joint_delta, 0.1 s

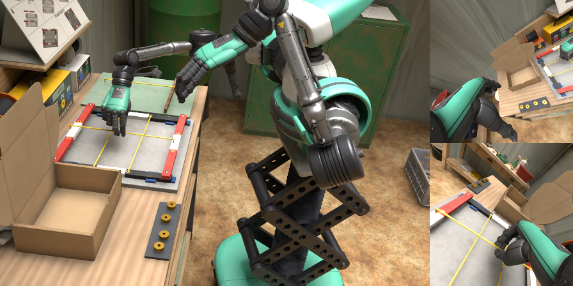R joints 90 34 -78 76 105 -61 -38, 596 -53 939, 2 7 -100, 28 96 7, 1, tips 15 38 124, 23 54 126, 7 54 125, -10 41 61, -22 40 56. L joints 116 67 -48 104 88 -114 34, 413 323 1268, 0 0 -100, -100 0 0, 96, tips 15 12 123, 21 -106 124, 4 -106 125, -13 -107 122, -28 -104 102. Torso joints 221. Base. Camera 589 1151 1701, -20 -81 -55, -98 18 9

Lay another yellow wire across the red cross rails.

R495473493481489517505499t500504500i500498499m500499500r500500500l500500500 L501499500500500499501500 B500500500
